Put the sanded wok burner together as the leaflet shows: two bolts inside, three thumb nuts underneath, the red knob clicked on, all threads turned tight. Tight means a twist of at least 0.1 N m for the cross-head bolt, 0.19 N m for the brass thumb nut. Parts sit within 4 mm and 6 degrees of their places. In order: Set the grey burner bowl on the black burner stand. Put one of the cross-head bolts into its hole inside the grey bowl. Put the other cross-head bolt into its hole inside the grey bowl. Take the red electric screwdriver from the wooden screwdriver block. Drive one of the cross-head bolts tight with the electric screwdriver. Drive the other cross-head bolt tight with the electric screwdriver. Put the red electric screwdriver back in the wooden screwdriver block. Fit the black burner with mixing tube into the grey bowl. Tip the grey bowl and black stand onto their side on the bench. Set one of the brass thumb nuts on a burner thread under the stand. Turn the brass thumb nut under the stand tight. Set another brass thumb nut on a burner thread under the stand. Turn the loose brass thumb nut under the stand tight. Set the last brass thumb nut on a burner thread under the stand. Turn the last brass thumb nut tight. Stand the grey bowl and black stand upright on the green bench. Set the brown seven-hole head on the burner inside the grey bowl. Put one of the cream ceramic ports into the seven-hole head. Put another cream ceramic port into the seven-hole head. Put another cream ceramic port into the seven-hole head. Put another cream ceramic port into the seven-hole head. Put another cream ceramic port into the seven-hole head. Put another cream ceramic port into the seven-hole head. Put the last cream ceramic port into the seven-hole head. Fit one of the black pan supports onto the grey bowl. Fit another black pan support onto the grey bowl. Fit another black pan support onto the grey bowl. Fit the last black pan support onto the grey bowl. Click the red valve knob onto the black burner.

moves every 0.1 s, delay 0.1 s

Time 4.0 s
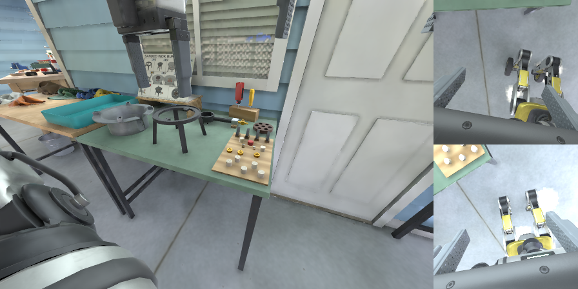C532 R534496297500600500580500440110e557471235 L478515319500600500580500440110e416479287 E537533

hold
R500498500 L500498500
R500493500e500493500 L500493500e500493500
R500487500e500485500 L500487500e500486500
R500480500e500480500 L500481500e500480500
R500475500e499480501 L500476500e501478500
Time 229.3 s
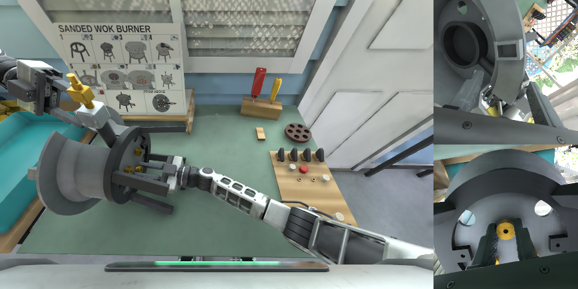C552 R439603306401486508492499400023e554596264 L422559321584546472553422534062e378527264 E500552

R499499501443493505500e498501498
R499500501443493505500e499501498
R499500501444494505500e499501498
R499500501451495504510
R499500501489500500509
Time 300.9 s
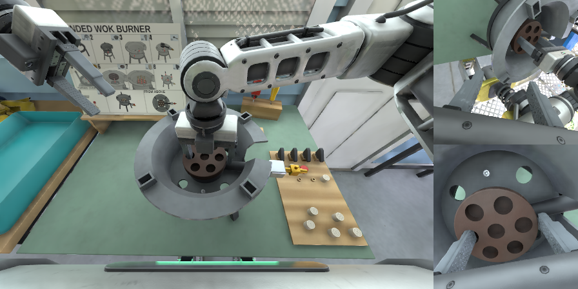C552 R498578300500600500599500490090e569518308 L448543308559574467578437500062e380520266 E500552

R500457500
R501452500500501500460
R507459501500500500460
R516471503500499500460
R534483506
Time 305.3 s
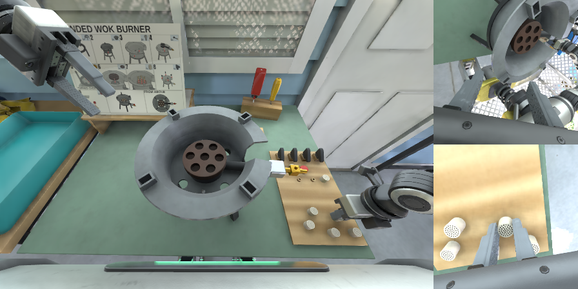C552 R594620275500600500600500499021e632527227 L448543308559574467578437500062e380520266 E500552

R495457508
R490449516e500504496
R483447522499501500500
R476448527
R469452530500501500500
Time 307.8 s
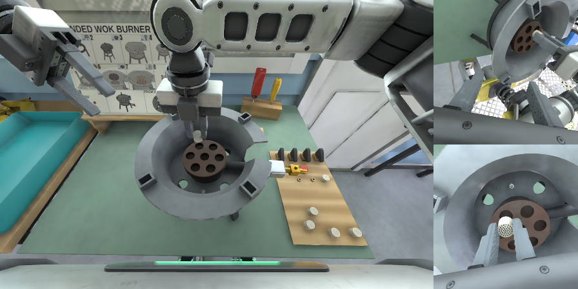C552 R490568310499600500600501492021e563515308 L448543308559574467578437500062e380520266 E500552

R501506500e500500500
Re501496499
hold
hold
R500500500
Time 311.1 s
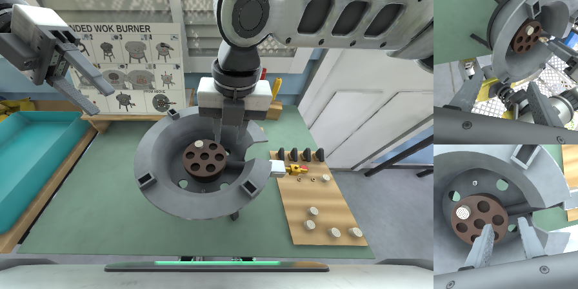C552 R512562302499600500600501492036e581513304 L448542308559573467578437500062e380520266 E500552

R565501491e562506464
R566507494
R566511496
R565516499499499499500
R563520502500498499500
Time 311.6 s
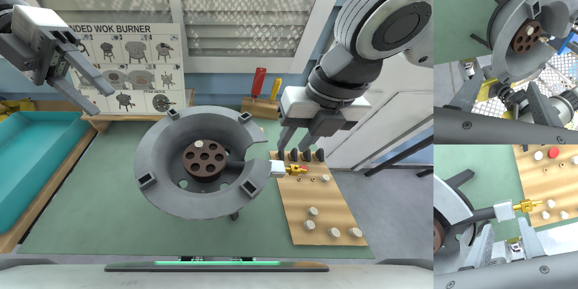C552 R546565299499600500600501493036e614518283 L448543308559573467578437500062e380520266 E500552

R561525504500498500500
R560529506500498500500
R557533508500498499500
R554537509
R550541510500499499500
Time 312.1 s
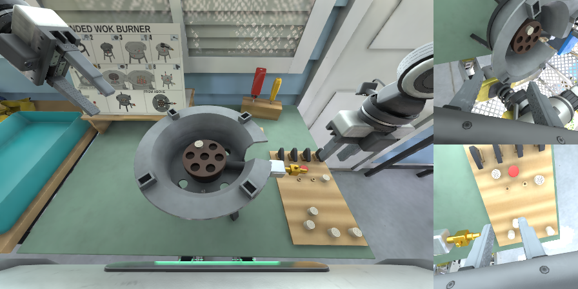C552 R578580302499600500600501496036e630527254 L448543308559573467578437500062e380520266 E500552

R546546510500498499500
R538550510
R528552509
R517547506500499500500
R507537503
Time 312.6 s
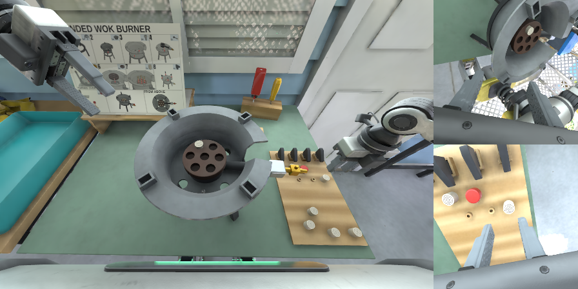C552 R598606306500600499600500498036e632531245 L448543308559574467578437500062e380520266 E500552

R501524501
hold
R499502500
hold
R500500500
R500504500
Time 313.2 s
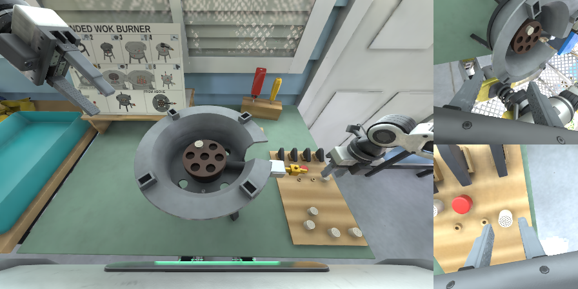C552 R599614307500600500600500499036e631533248 L448543308559574467578437500062e380520266 E500552

R500510501
R499514501
R499515500e499501507
R500512499e499499505
hold
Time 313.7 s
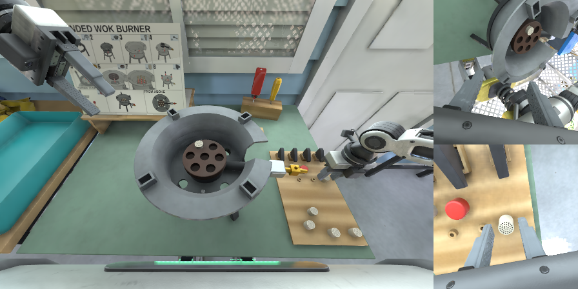C552 R599620307500600499600500499036e631533250 L448543308559574467578437500062e380520266 E500552

R500501500
hold
R500500500501500500464
hold
R500500500500500500500
hold
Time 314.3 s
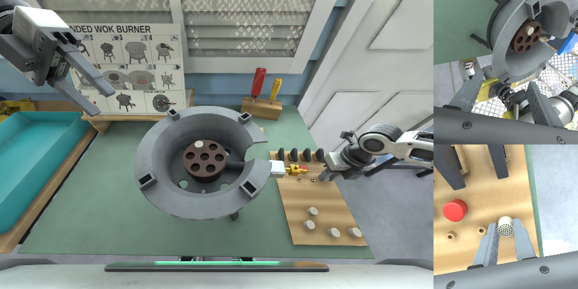C552 R599621307500600500600500499021e631533250 L448543308559574467578437500062e380520266 E500552

hold
hold
R500487500
R498472500
R491457500
R483449500500501500500
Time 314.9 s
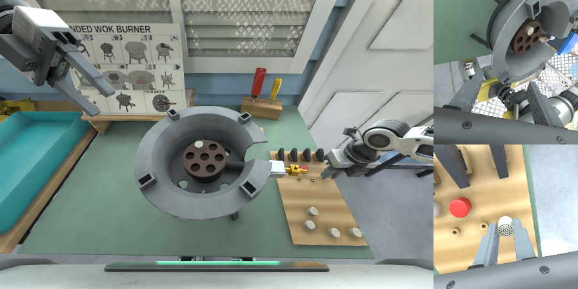C552 R599615307500600500600500499021e631532248 L448543308559574467578437500062e380520266 E500552

R474446500
R467447500499501500500
R461450501
R457453501499501500500
R454456501e489488535 Le500500500
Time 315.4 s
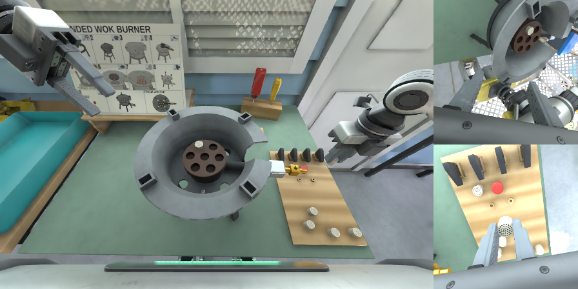C552 R584588307500600500600500497021e631529251 L448543308559574467578437500062e380520266 E500552

R452459501500501501500
R450461501
R447465501500501501500
R445469501500502500500
R443472501e462477546
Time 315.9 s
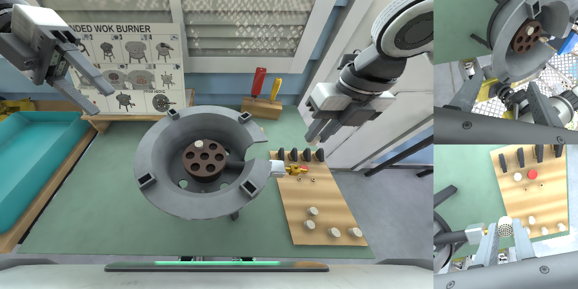C552 R558565307500600500600500496021e621521273 L448542308559574467578437500062e380520266 E500552

R441476501500501501500e457476542
R439480501500501501500
R438487502
R437494502500501501500
R438505502
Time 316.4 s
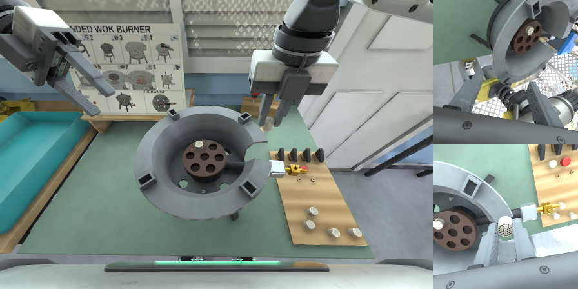C552 R526554308500600500600500493021e597511296 L448543308559574467578437500062e380520266 E500552

R443515502
R457527502e460506514
R472535501
R487535501
R497529501
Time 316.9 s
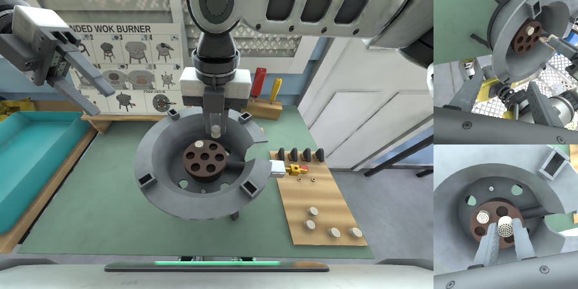C552 R501563308500600500600500492021e573512306 L448543308559574467578437500062e380520266 E500552

R501517500500500500500
hold
R500500500
hold
hold
R500502500
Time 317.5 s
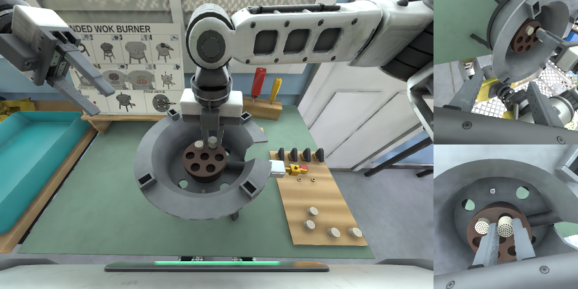C552 R500571308499600500600501493021e572516307 L448543308559574467578437500062e380520266 E500552

R500504501
R500505500
R500504500
R500505500
R500505500
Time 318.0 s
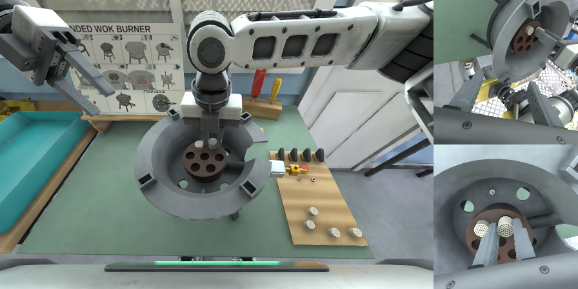C552 R500573309499600500600501493021e572517307 L448543308559574467578437500062e380520266 E500552

R500505500
R500504500
R500504500
R500504500
R500503500
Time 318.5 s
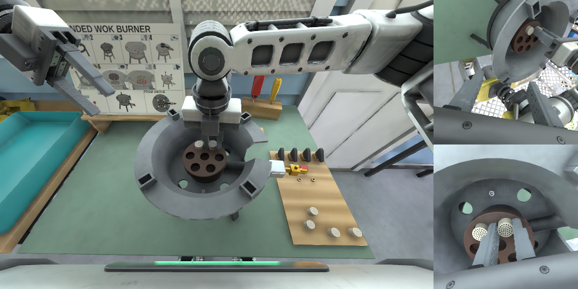C552 R500576309499600500600501493021e572518307 L448543308559574467578437500062e380520266 E500552

hold
hold
hold
R500500500500500500510
R500500500500500500506
hold
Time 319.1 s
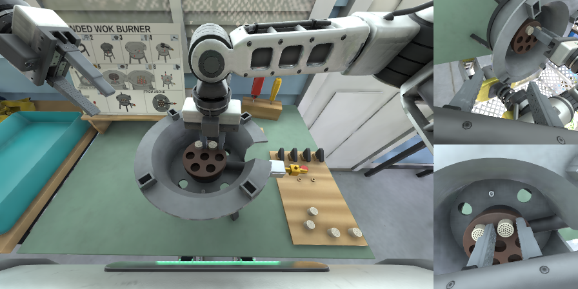C552 R500576309499600500600501493031e572518307 L448543308559574467578437500062e380520266 E500552

hold
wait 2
R500493500
R500481500
R504469501500500500509
R510461502
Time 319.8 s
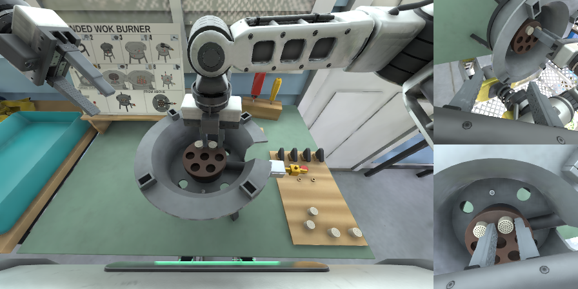C552 R500573308499600500600501493027e572517307 L448543308559574467578437500062e380520266 E500552

R524464503
R540473503e537488486
R553485502500499500500e549494480
R560496500
R563506497
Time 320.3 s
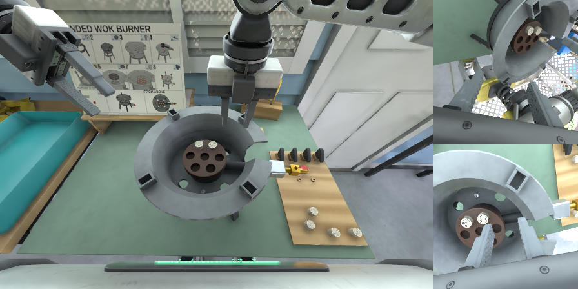C552 R516557310499600500600501493036e588510301 L448543308559573467578437500062e380520266 E500552

R562513495499499499500
R560518491
R559522488500499499500
R557525485
R555528483500499499500
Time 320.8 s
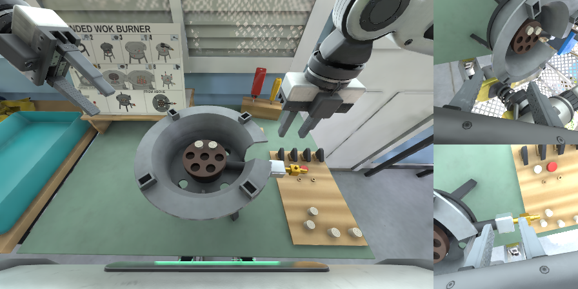C552 R548564306499600500600501495036e616519281 L448543308559573467578437500062e380520266 E500552

R552530480
R550531477500499500500
R547533473
R544535471500499499500
R542536469
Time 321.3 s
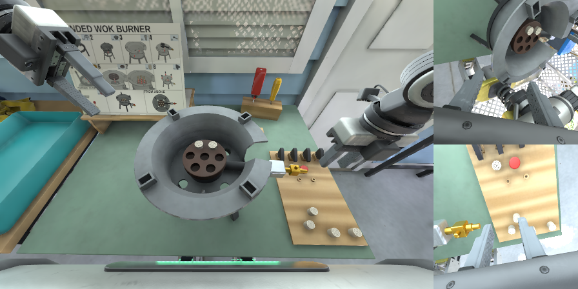C552 R576580295499600500600501497036e631528248 L448543308559573467578437500062e380520266 E500552

R539537466e499500437
R535538463500499500500e494498440
R532538461e489495445
R526535462
R520531465
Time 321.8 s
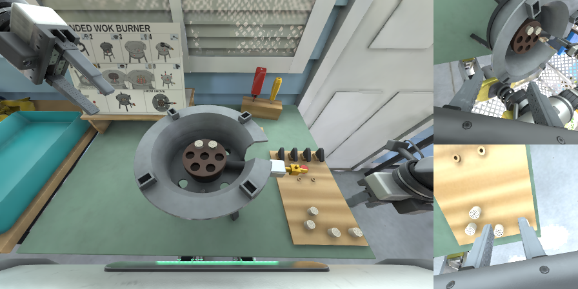C552 R596600276499600500600501498036e630527215 L448542308559574467578437500062e380520266 E500552

R512526475
R506522487
R502515496
R500507499
hold
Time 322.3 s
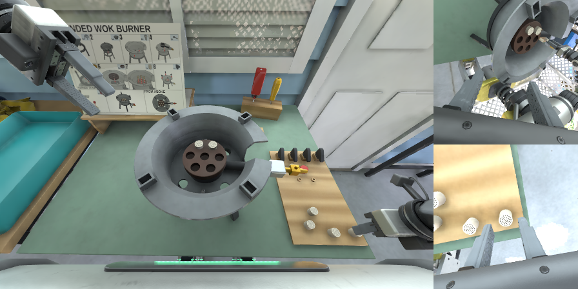C552 R602614265499600500600501499036e627524207 L448543308559574467578437500062e380520266 E500552

hold
hold
R500506501
R500513501
R500516500e503507509
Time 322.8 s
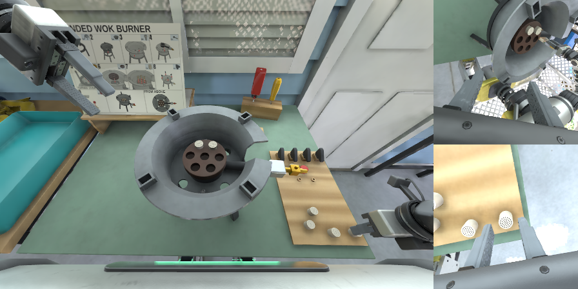C552 R602616265500600500600500498036e628524208 L448542308559574467578437500062e380520266 E500552

R500514499e503504507
R500508500e502501506
R500503500500499500500e501500503
Re500501499
R500499500500500500464
